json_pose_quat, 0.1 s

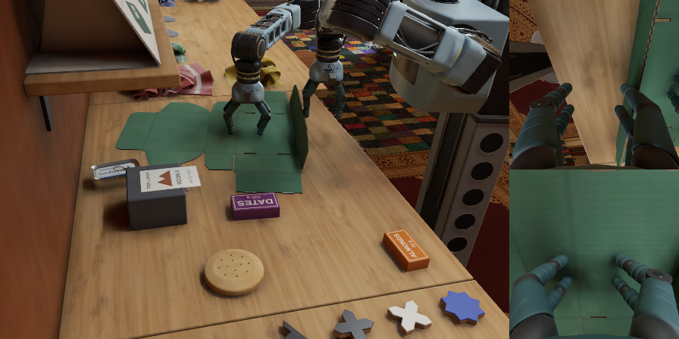R 501 -3 816, 0 1 -100, -100 1 0, 62, tips 19 -43 131, 19 35 130, -19 35 130, -19 -41 131. L 302 -4 877, -3 0 -100, 100 0 -3, 69, tips 19 45 136, 19 -39 137, -19 -39 137, -19 41 137. Base. Camera 520 1129 1396, -3 -85 -53, -100 2 3
{"right": {"position": [0.501, -0.003, 0.816], "rotation": [0.002, -0.705, 0.710, 0.002], "gripper": 0.062, "thumb": [0.019, -0.043, 0.131], "index": [0.019, 0.035, 0.130], "middle": [-0.019, 0.035, 0.130], "ring": [-0.019, -0.041, 0.131]}, "left": {"position": [0.302, -0.004, 0.877], "rotation": [0.009, -0.708, -0.706, 0.009], "gripper": 0.069, "thumb": [0.019, 0.045, 0.136], "index": [0.019, -0.039, 0.137], "middle": [-0.019, -0.039, 0.137], "ring": [-0.019, 0.041, 0.137]}, "base": [0.000, 0.000, 0.000]}

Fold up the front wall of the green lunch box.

{"right": {"position": [0.500, -0.004, 0.804], "rotation": [0.001, -0.704, 0.710, 0.001], "gripper": 0.068, "thumb": [0.018, -0.042, 0.131], "index": [0.019, 0.042, 0.131], "middle": [-0.019, 0.041, 0.131], "ring": [-0.019, -0.041, 0.132]}, "left": {"position": [0.332, -0.004, 0.866], "rotation": [0.010, -0.711, -0.703, 0.009], "gripper": 0.112, "thumb": [0.019, 0.074, 0.128], "index": [0.019, -0.066, 0.131], "middle": [-0.019, -0.066, 0.131], "ring": [-0.019, 0.066, 0.131]}}
